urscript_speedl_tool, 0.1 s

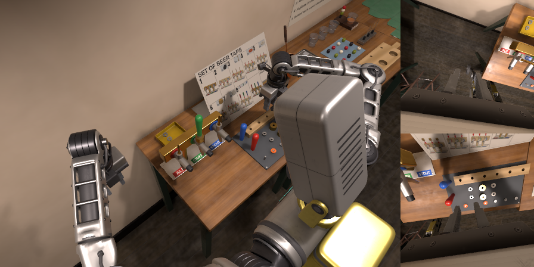R 252 831 706, 0 100 0, 72 0 70, 30. L -255 700 311, 0 100 0, 72 0 70, 34. Base. Camera 1052, -2 82 57, 100 3 0

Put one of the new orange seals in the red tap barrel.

speedl(in_tool([-0.098, -0.031, 0.155, 0.00, 0.00, 0.00]), a=5) # right
rq_move(163) # right
speedl(in_tool([0.000, 0.000, 0.000, 0.00, 0.00, 0.00]), a=5) # left
rq_move(177) # left
set_base([0.000, 0.000, 0.00])
